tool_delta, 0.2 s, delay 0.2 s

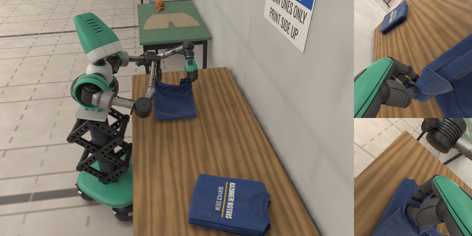R -186 1021 1769, 1 99 -12, -13 12 99, 0, tips 14 43 122, 18 60 126, 4 58 125, -13 52 121, -27 54 109. L 45 1021 1785, 1 100 0, -12 0 99, 0, tips 16 -48 120, 27 -55 125, 4 -57 125, -13 -52 122, -27 -53 109. Base. Camera 2019, -2 60 80, 100 3 0

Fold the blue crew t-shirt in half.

R501499500500500500499t505530484i502478491m500490495r500500500l500501500 L500499500500500500500t504476486i493516492m501509496r500500500l500500500 B489560499
